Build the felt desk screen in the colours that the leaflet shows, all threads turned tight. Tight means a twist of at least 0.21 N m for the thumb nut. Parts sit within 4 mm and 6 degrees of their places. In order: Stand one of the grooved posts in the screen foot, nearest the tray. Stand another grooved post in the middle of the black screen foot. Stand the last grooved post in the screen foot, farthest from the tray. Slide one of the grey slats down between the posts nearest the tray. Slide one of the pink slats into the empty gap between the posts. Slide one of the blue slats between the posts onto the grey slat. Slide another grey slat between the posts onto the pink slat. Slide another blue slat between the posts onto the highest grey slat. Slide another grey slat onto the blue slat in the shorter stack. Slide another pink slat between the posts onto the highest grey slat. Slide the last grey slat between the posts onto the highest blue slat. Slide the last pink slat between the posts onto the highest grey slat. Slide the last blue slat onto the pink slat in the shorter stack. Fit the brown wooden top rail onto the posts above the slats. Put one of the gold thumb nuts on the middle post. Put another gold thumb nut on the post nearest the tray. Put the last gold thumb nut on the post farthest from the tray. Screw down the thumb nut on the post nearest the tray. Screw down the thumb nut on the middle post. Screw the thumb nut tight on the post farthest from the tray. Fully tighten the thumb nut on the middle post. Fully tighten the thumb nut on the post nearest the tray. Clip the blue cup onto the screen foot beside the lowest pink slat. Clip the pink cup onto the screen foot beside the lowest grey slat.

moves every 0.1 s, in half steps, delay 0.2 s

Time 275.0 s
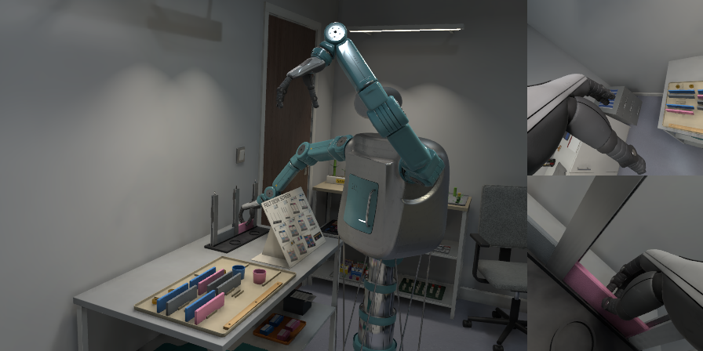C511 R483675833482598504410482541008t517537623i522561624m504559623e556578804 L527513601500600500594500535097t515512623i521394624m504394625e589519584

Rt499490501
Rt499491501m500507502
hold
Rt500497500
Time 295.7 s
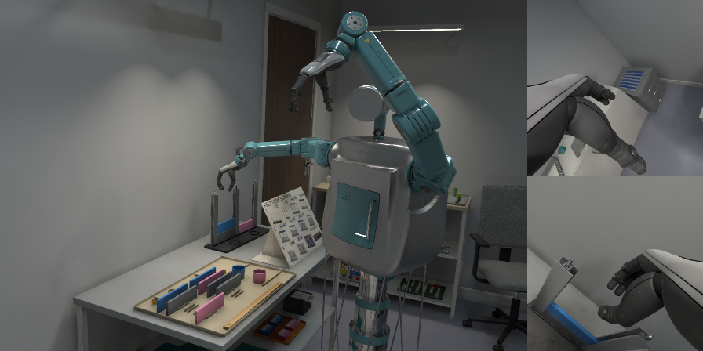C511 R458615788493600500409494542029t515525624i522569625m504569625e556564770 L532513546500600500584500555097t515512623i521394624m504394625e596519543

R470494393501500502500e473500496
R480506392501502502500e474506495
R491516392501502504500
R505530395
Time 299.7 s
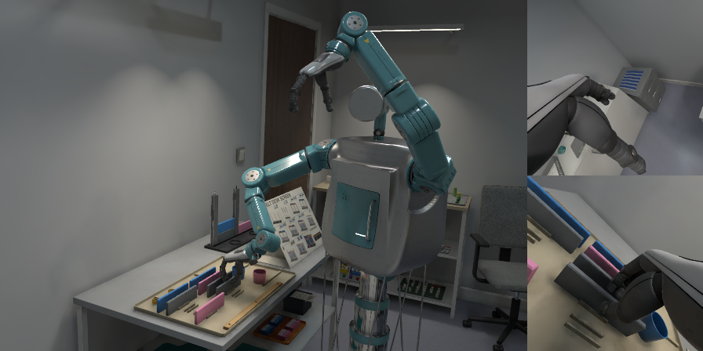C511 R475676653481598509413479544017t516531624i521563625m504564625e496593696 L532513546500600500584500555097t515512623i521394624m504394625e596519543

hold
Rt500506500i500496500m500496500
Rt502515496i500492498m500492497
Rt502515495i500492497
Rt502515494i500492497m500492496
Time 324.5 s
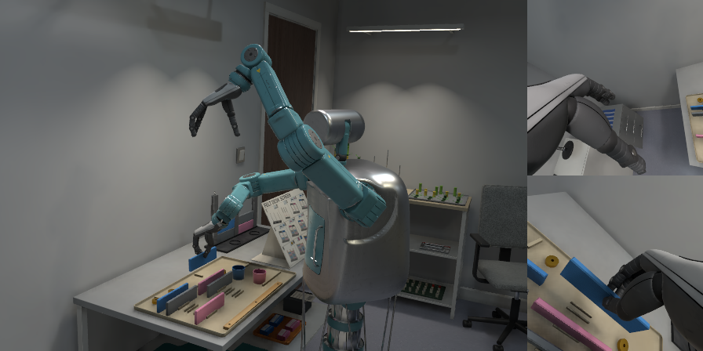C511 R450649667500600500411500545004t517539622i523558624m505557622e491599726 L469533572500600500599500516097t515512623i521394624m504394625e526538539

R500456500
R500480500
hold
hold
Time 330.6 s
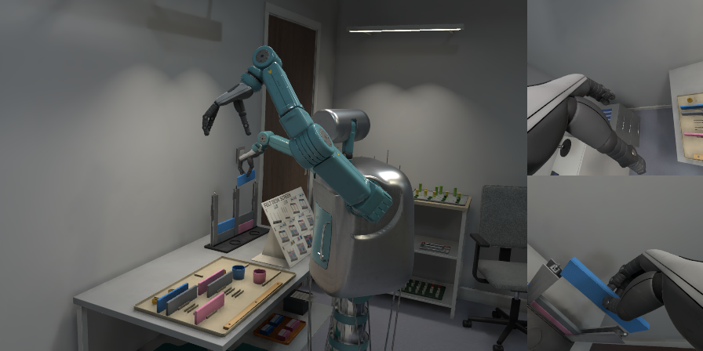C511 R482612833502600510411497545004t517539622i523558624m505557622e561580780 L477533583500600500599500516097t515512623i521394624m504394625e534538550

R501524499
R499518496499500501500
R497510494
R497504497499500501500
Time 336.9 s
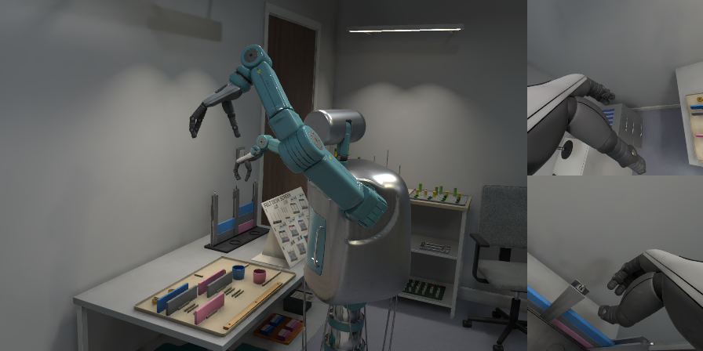C511 R479614824495600502412495548029t515525624i522569625m504569625e558580769 L471533573500600500599500515097t515512623i521394624m504394625e527538539

hold
hold
hold
hold
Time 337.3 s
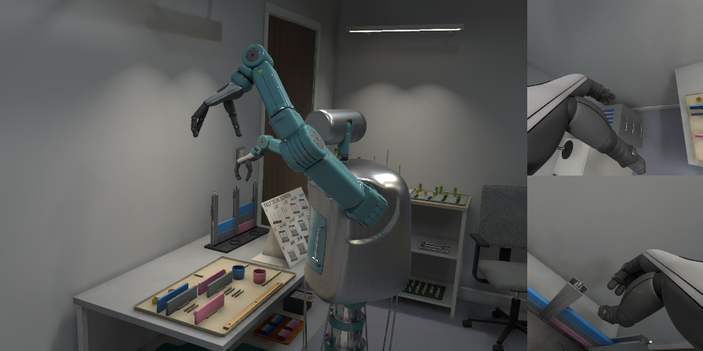C511 R479614823496600502412495547029t515525624i522569625m504569625e558580769 L471533572500600500599500515097t515512623i521394624m504394625e527538540

hold
hold
R500500500
R498498496
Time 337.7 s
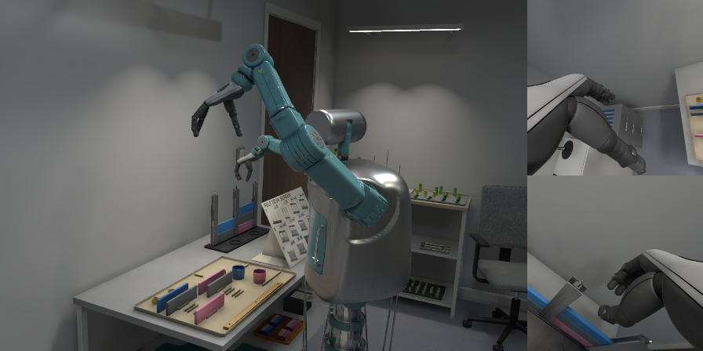C511 R479614823496600502412495547029t515525624i522569625m504569625e558580769 L471533572500600500599500515097t515512623i521394624m504394625e527538540

R494492489
R488488480500502497500
R485484475e499488499
R481482468501502499500e500482500
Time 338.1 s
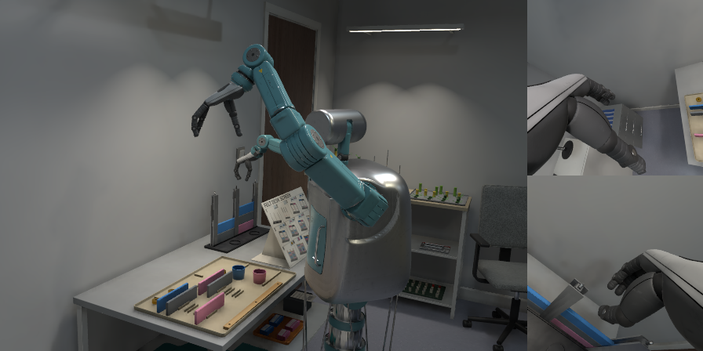C511 R477612820497600502412496548029t515525624i522569625m504569625e558580769 L471533572500600500599500515097t515512623i521394624m504394625e527538540

R478478462503502497500e497480500
R474476452503504497500e494480500
R470476444503504497500e497476497
R469476437503504497500e491478497
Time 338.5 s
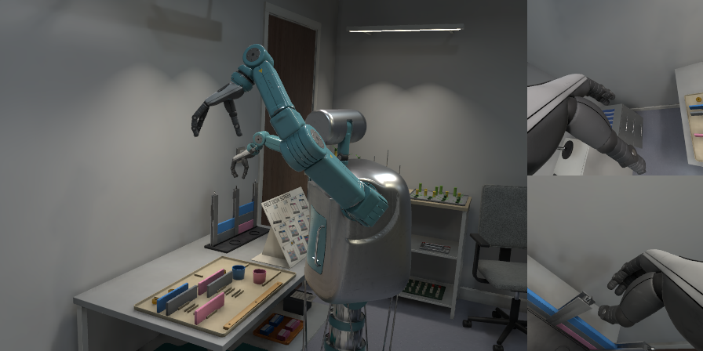C511 R473608813498600503413497550029t515525624i522569625m504569625e558576769 L471533573500600500599500515097t515512623i521394624m504394625e527538540

R466476429503504497500e493480496
R466478420504502498500e490476496
R466482414506502500500e484474496
R467486410507502501500e483476495
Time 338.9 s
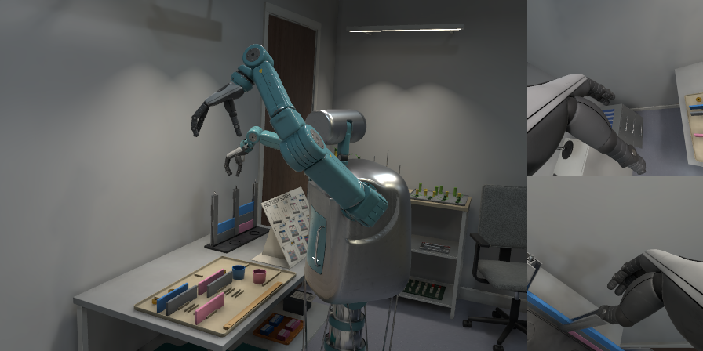C511 R465602796500600507415497552029t515525624i522569625m504569625e556571768 L471533573500600500599500515097t515512623i521394624m504394625e527538540

R468490403507502501500e481474493
R472496399506500503500e479476493
R475500396506500506500e479478493
R479504394504498507500e474482492
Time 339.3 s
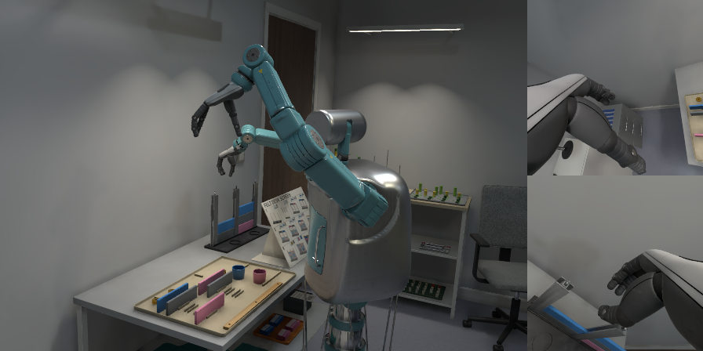C511 R459601778499599512415493553029t515525624i522569625m504569625e553565767 L471533573500600500599500515097t515512623i521394624m504394625e527538540

R484510396503496506500e474484492
R489514398502496507500e470486491
R495516401500496508500e473492494
R499516405499494510500
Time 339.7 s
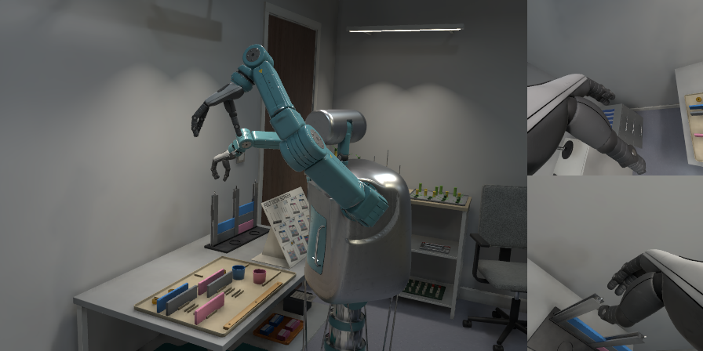C511 R456602756494599515415487551029t515525624i522569625m504569625e547562765 L471533572500600500599500515097t515512623i521394624m504394625e527538540

R504518412497494509500
R507518421496494507500e474498492
R510516429496494507500e476504493
R510514438496494507500e482502496
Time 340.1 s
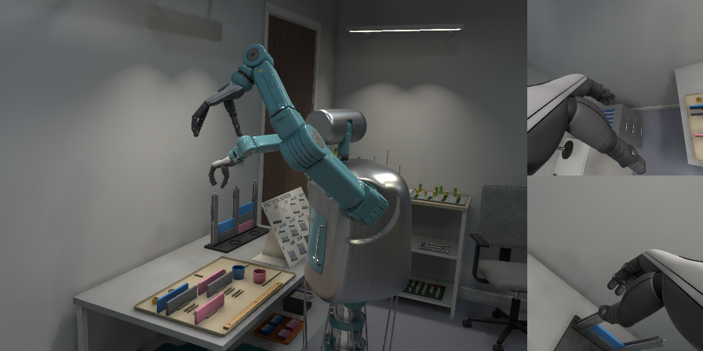C511 R456606737487598514414482548029t515525624i522569625m504569625e541560764 L471533572500600500599500515097t515512623i521394624m504394625e527538540

R510512449494496506500e484500496
R510510460496496504500e489502497
R508508472497496503500e493504499
R504504482496498502500
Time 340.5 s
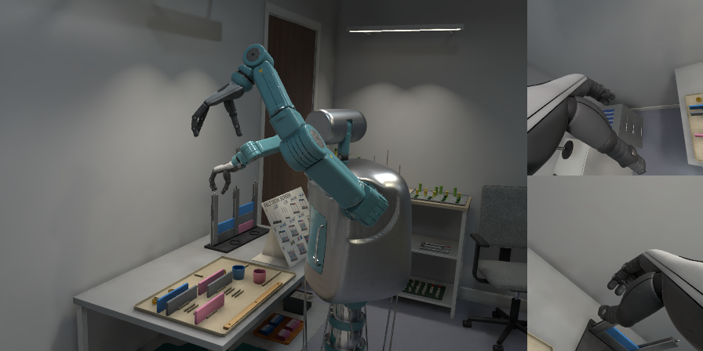C511 R458608725482598511413479545029t515525624i522569625m504569625e538560763 L471533572500600500599500515097t515512623i521394624m504394625e527538540

hold
R500500497
hold
hold
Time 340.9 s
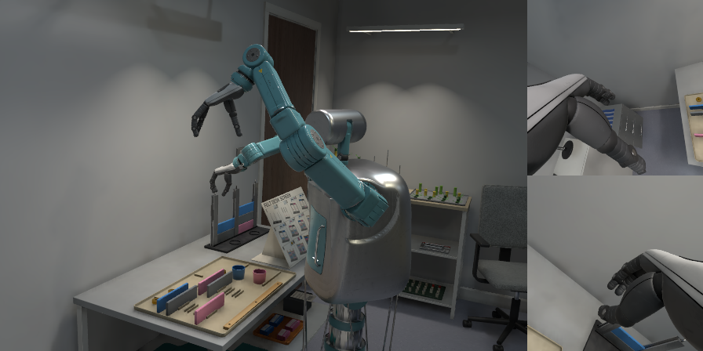C511 R458609723482598509413480545029t515525624i522569625m504569625e537560762 L471533573500600500599500515097t515512623i521394624m504394625e527538540

hold
R500498500
R500492500
R500490500
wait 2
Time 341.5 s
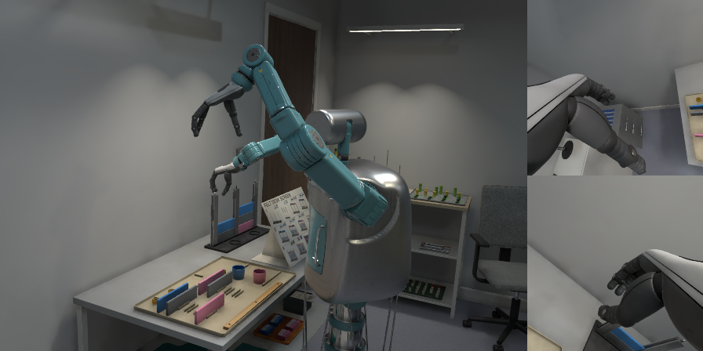C511 R458608722482598509413480545029t515525624i522569625m504569625e537560762 L471533572500600500599500515097t515512623i521394624m504394625e527538540

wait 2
R502502504
R503504511500504500500
R505506521500506500500e510512507
R508510527499508501500e516518510
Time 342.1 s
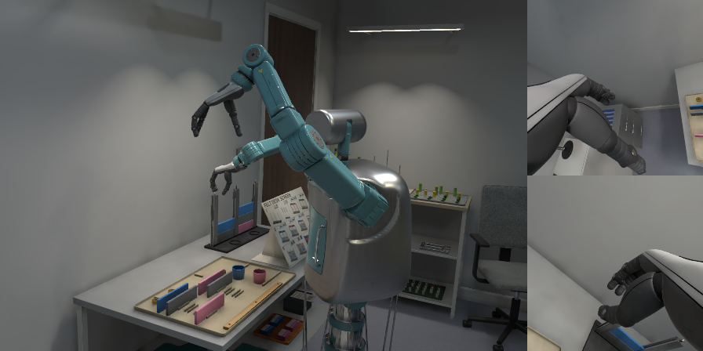C511 R459608724482598509413480546029t515525624i522569625m504569625e538561763 L471533572500600500599500515097t515512623i521394624m504394625e527538540

R509514531499510501500e520526514
R511520532497512500500e516534512
R511526529496512499500e513542512
R509532522496510499500e509550511
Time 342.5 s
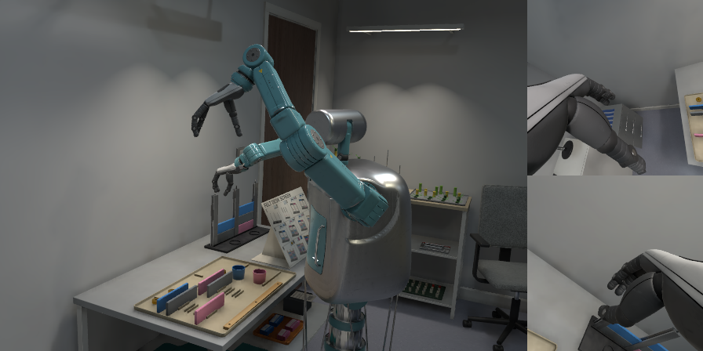C511 R461611730482598509417480552029t515525624i522569625m504569625e542566765 L471533572500600500599500515097t515512623i521394624m504394625e527538540

R507536513496508499500e503554508
R504536501e497552506
R500536489497502497500e487556502
R497534477497500497500e479556496 Le499500501
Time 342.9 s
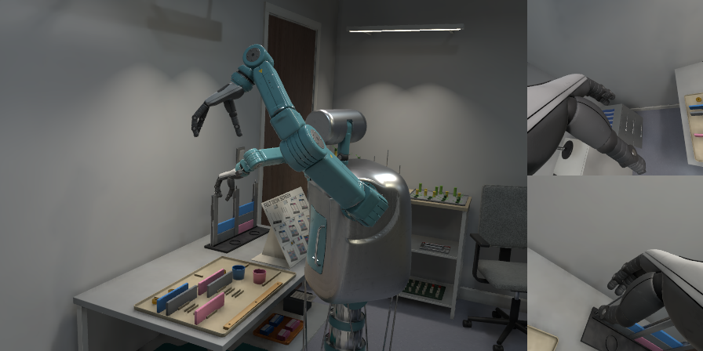C511 R462618733483598507420482557029t515525624i522569625m504569625e542577767 L471533573500600500599500515097t515512623i521394624m504394625e527538540

R494532469499496499500e470548491
R489524459500492500500e466544487
R488520455501490499500e461534485
R486514454503490500500e459526483
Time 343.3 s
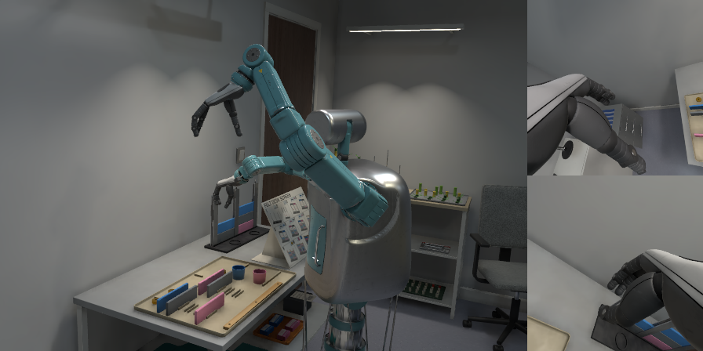C511 R461625726484599505418484555029t515525624i522569625m504569625e537588766 L471533573500600500599500515097t515512623i521394624m504394625e527538540

R486506456506490503500e460520481
R489504459506490503500e464512482
R491500466506492503500e469508484
R491498472504492501500e476502488
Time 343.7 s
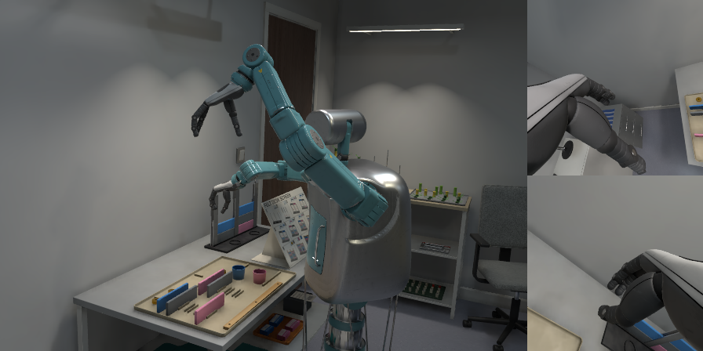C511 R458627716482598508414481548029t515525624i522569625m504569625e528592762 L471533572500600500599500515097t515512623i521394624m504394625e527538540

R494498480503494500500e483500492
R497500489e490500496
R500500497501500501500
hold
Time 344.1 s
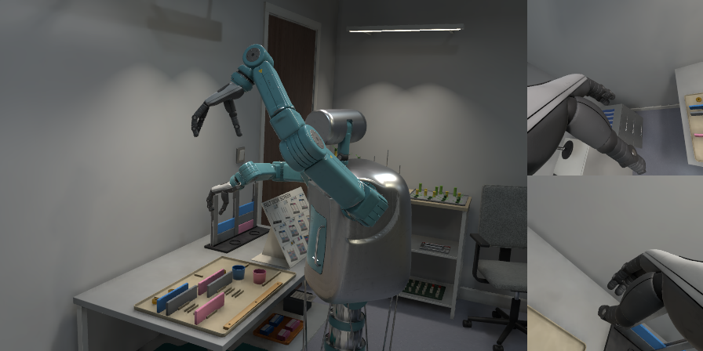C511 R456626712482598509413480545029t515525624i522569625m504569625e524593760 L471533572500600500599500515097t515512623i521394624m504394625e527538540

hold
hold
R493498487t500501500i500498500m500498500
R484496473t500504500i500496500m500496500
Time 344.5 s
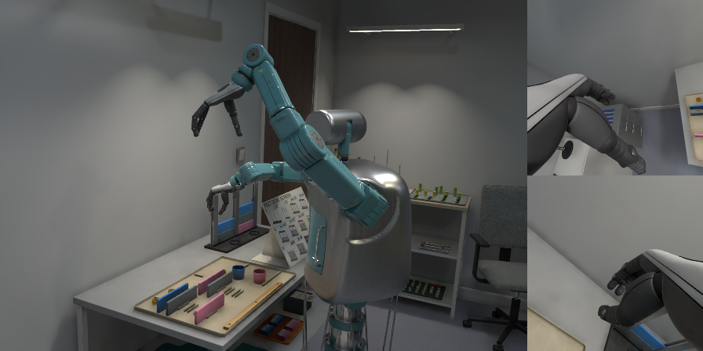C511 R456626712481598510413479545029t515525624i522569625m504569625e524593760 L471533573500600500599500515097t515512623i521394624m504394625e527538540

R469492451i500496500
R457488432i500497500m500496500
R450490416m501500500
R447494408t501511497i499492498m500497499
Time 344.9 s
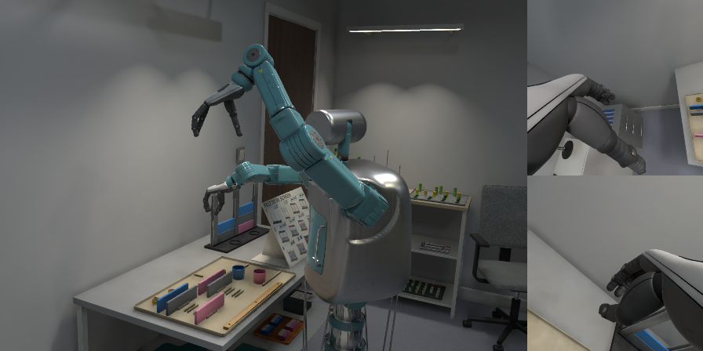C511 R451625703481598509413479545022t516528624i521565625m504565625e513597752 L471533573500600500599500515097t515512623i521394624m504394625e527538540

R451506403t500499500i499500500m500501500e427514411
R460520400t500508498i499494498m500497499
R470536404t499496502i500503501m500500501
R478552407t500503500i500498500m500499500
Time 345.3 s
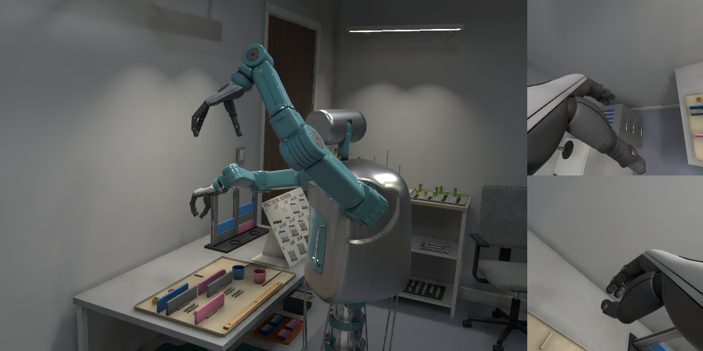C511 R440626683482598510413479545016t516532623i521561624m504564624e497601733 L471533573500600500599500515097t515512623i521394624m504394625e527538540

R488564411t501510497i500494498m500497499
R494570414t500497501i501503501m500500501
R497570414m500501501e487530427
R499566411e491526422
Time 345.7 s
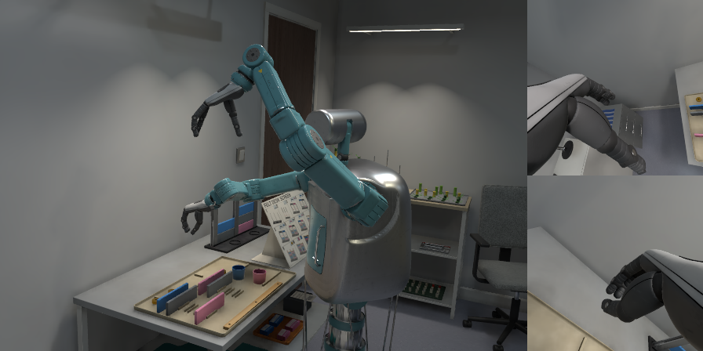C511 R437640661482598510413479545010t516536623i521560624m504563625e492609716 L471533573500600500599500515097t515512623i521394624m504394625e527538540

R501560409e495526415
R502558405e501524412
R504554404e505520408
R504550404e509516406
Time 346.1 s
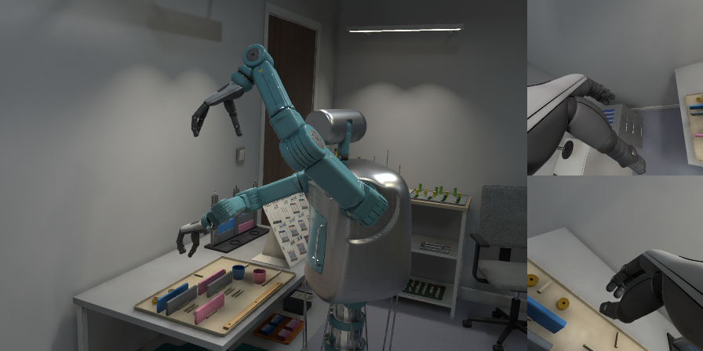C511 R437653641482598510413479545019t515530625i522564626m504564625e491614698 L471533573500600500599500515097t515512623i521394624m504394625e527538540

R505546411e515512409
R505542422e518508420
R502536449
R501530476
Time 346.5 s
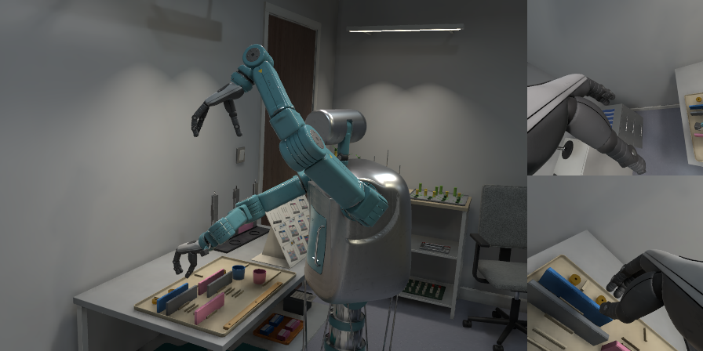C511 R438662625482598510413479545019t515530625i522564626m504564625e493617678 L471533572500600500599500515097t515512623i521394624m504394625e527538540

R500518494
R500508500
hold
hold
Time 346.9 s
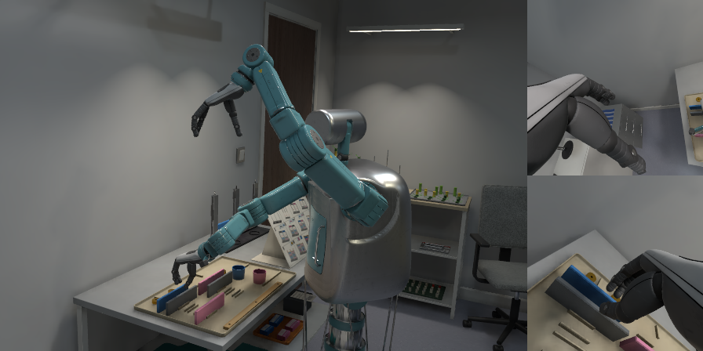C511 R438666622481598510413479545019t515530625i522564626m504564625e495618674 L471533573500600500599500515097t515512623i521394624m504394625e527538540

R501512499t500498500i500502500m500502500
R501526499e503502497
R501534499e500498497
R500534500e503500497
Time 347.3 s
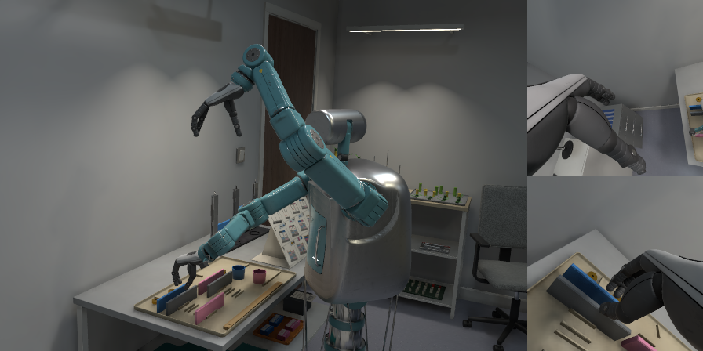C511 R438669622481598509413479545022t515529625i522565626m504565625e495619674 L471533573500600500599500515097t515512623i521394624m504394625e527538540

R501532499
R503526500
R501514501
R500506500
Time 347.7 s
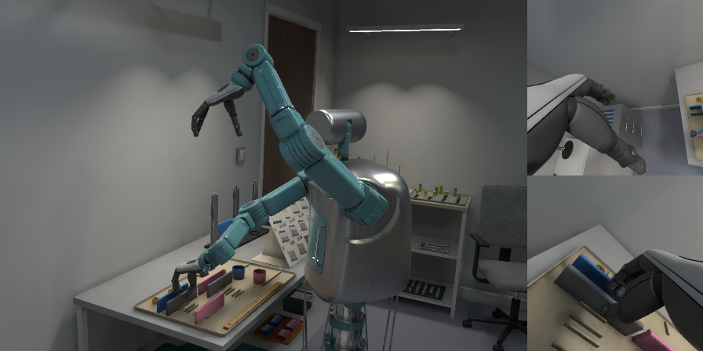C511 R439676622481598510413479545023t515528625i522566626m504566625e496620673 L471533573500600500599500515097t515512623i521394624m504394625e527538540

hold
R500500500
Rt500506500i500496500m500496500
Rt502514497i500492498m500492497
Rt502515496i500492498m500492497
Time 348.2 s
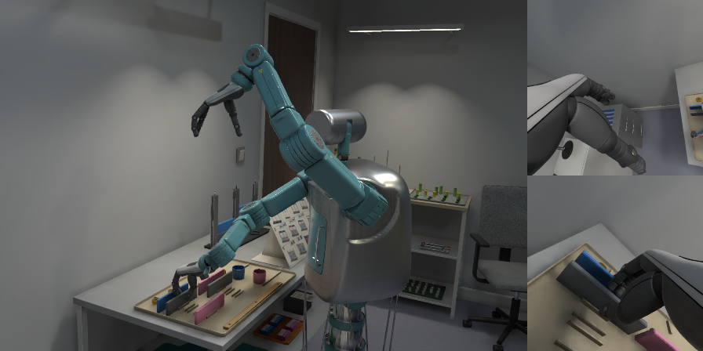C511 R438676622481598510413479545022t515529625i522565626m504565625e497620673 L471533572500600500599500515097t515512623i521394624m504394625e527538540

Rt502515495i500492497m500492496
Rt502514495i500492497m500492496
Rt501514494
Rt501515494i500492497
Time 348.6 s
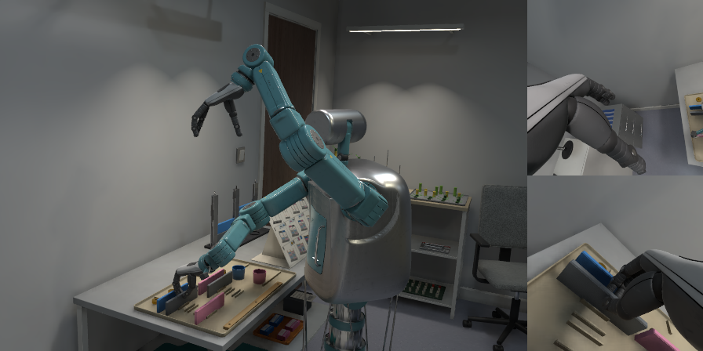C511 R438676622481598510413479545005t517539622i522559624m504559623e497620673 L471533572500600500599500515097t515512623i521394624m504394625e527538540

Ri499492497
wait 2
R500486500
R499470501
R499448507
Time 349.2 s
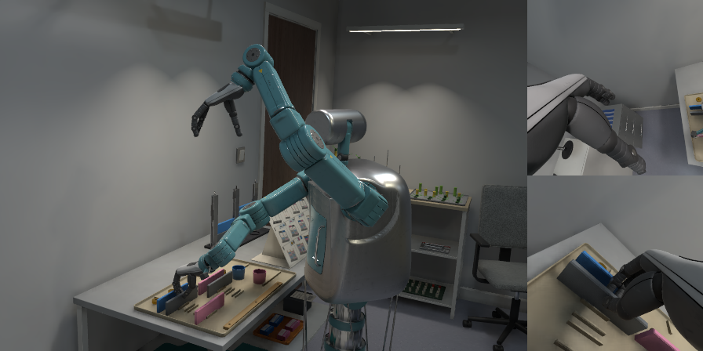C511 R439676622481598510413479545004t517540622i522559624m504559623e496620673 L471533572500600500599500515097t515512623i521394624m504394625e527538540

R500432517
R501432545
R500442572501500499500e476480583
R501452592e481480595
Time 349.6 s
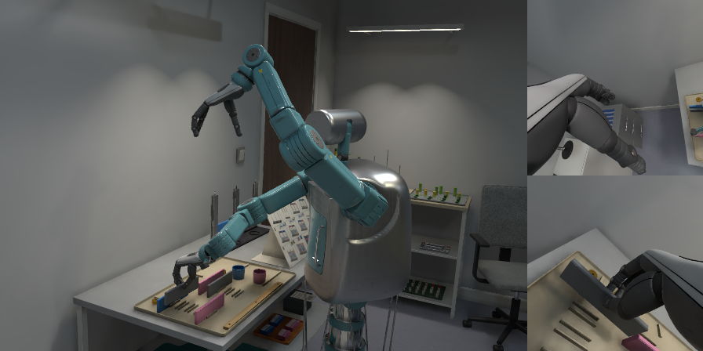C511 R438663626481598509413479545004t517539622i522559624m504558622e493616680 L471533572500600500599500515097t515512623i521394624m504394625e527538540

R499454599e488480599
R501454600501500499500e497480599
R501456598e502478596
R499456599503500497500
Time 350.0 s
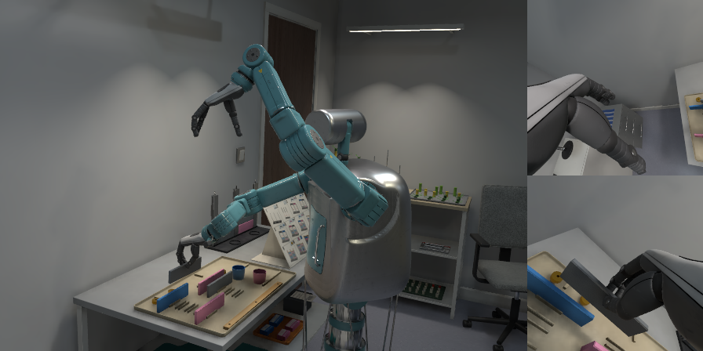C511 R439652646482598510413479544004t517539622i522559624m504558622e490612701 L471533573500600500599500515097t515512623i521394624m504394625e527538540

R501456600
R504454600
R508456599503500500500
R512456597e532466586
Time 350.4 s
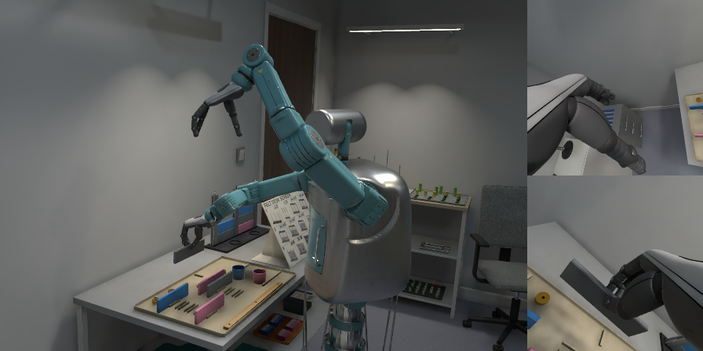C511 R439644665482598510413480544004t517539622i522559624m504558622e493607721 L471533572500600500599500515097t515512623i521394624m504394625e527538540

R515458597501500499500e539462584
R516458599503500497500
R522458599
R526458597
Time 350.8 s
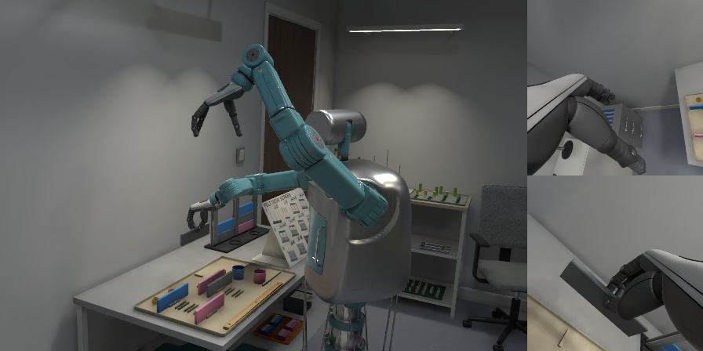C511 R442635686483598512412479543004t517539622i522559624m504558622e501600739 L471533572500600500599500515097t515512623i521394624m504394625e527538540

R529460597501500499500
R532462597
R533462595503500497500
R535462594
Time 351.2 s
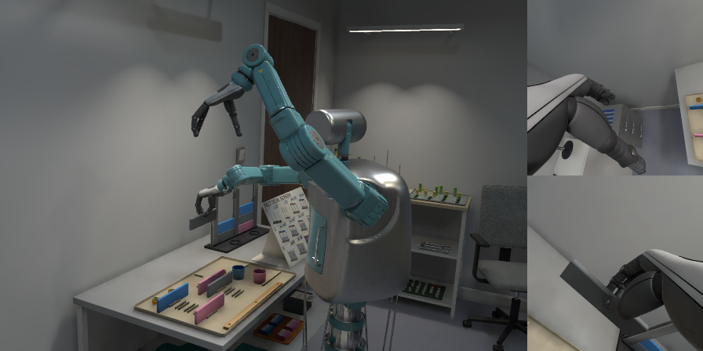C511 R447626707483598513412479543004t517539622i522559624m504558622e516593755 L471533573500600500599500515097t515512623i521394624m504394625e527538540

R533462595
R532464597501500499500
R529466600
R523470603503500500500
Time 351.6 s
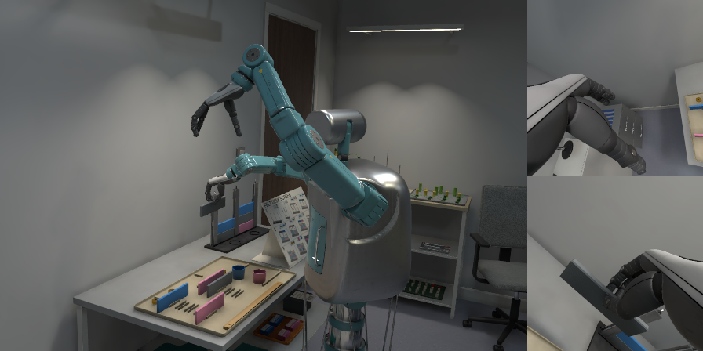C511 R455617730485598514412480542004t517539622i522559624m504558622e536584766 L471533573500600500599500515097t515512623i521394624m504394625e527538540

R519472604504500498500
R516476604e572480508
R512478606
R508482607501500499500
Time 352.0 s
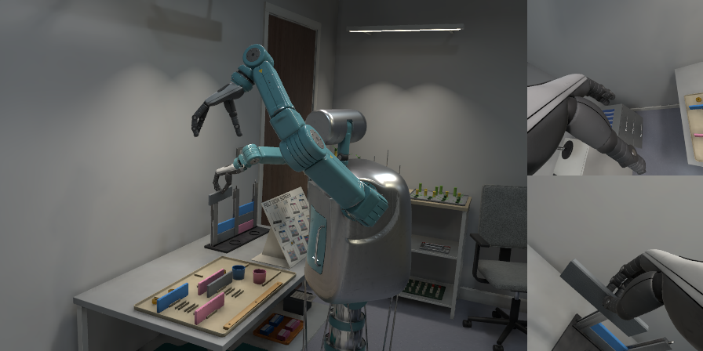C511 R460611752486598516411480542004t517539622i522559624m504558622e554577769 L471533572500600500599500515097t515512623i521394624m504394625e527538540

R505484607
R502484607503500500500
R502486605
R501490595503500500500
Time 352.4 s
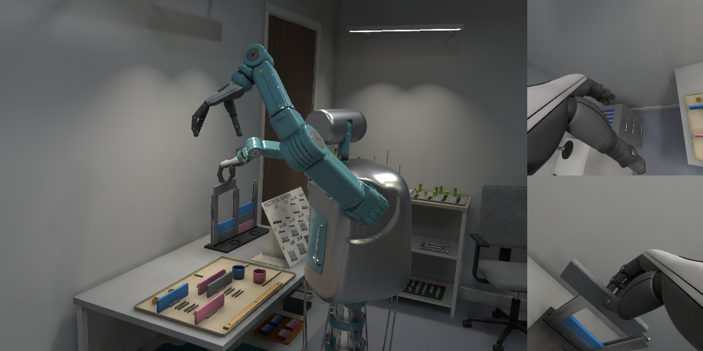C511 R461607776486598517411481541004t517539622i522559624m504558622e562574769 L471533572500600500599500515097t515512623i521394624m504394625e527538540

R497496578
R493508548
R491518524
R493514510
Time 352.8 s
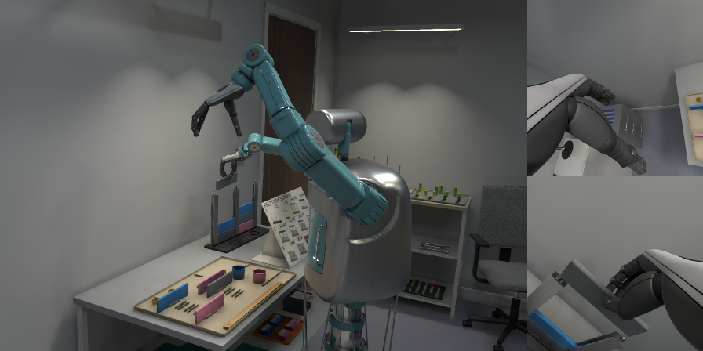C511 R461606791487598518411480541004t517539622i522559624m504558622e561574769 L471533573500600500599500515097t515512623i521394624m504394625e527538540

R497506503
hold
hold
R500504500497500497500
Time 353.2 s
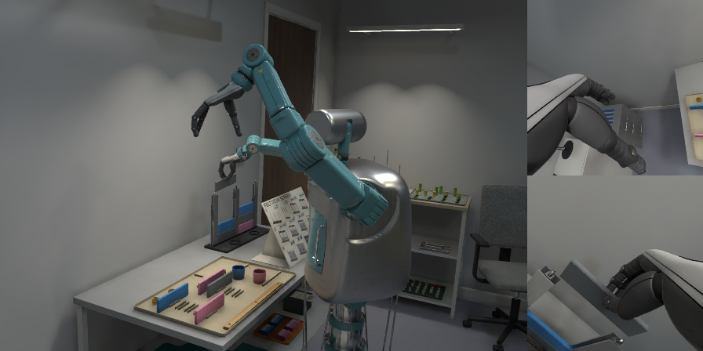C511 R460609793487597518411480541004t517539622i522559624m504558622e560575769 L471533572500600500599500515097t515512623i521394624m504394625e527538540

R499510501494500494500
R497514503493500493500
R499518504493500493500
R500522503494500494500
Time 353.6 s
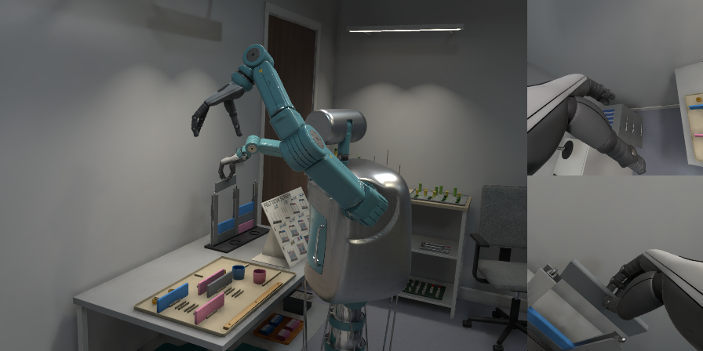C511 R460611794490599514410485542004t517539622i522559624m504558622e559575769 L471533573500600500599500515097t515512623i521394624m504394625e527538540

R500526500
R500520497
R498512496
R497506497499500501500
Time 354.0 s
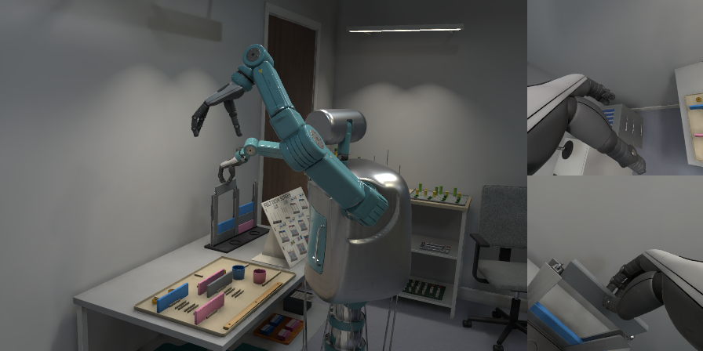C511 R460615793492599512410488542004t517539622i522559624m504558622e558575769 L471533573500600500599500515097t515512623i521394624m504394625e527538540

R497504497
R500506500494500503500
R503508503492500506500
R503508506492500506500
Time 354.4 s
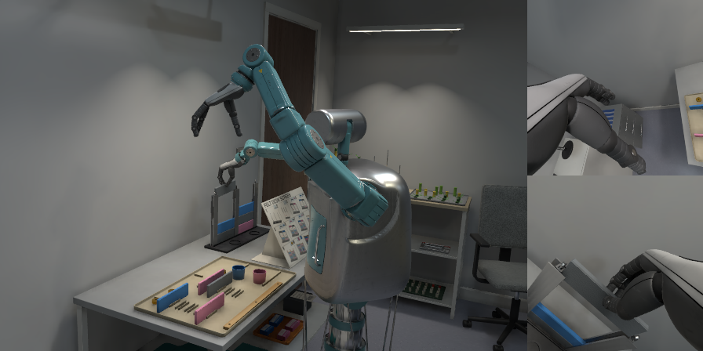C511 R460617793491599510410488542004t517539622i522559624m504558622e558575769 L471533573500600500599500515097t515512623i521394624m504394625e527538540

R503510506493500504500
R502516504494500503500
R503520503496500502500
R503516503
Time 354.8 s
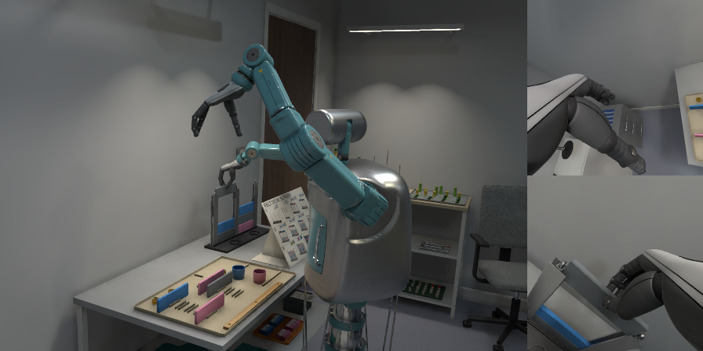C511 R460620794487599504411487543004t517539622i522559624m504558622e559575769 L471533572500600500599500515097t515512623i521394624m504394625e527538540

hold
hold
hold
R500512500
R500528500
